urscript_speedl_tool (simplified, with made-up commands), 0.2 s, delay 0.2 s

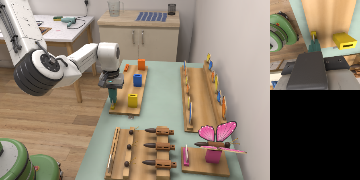R -105 591 802, 0 100 0, 99 0 -13, 2. Base. Camera 638, -1 56 83, 100 2 0

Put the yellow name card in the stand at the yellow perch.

speedl(in_tool([0.000, 0.000, 0.003, 0.03, 0.01, 0.00]), a=5)
rq_move(215)
set_base([0.000, 0.000, 0.00])
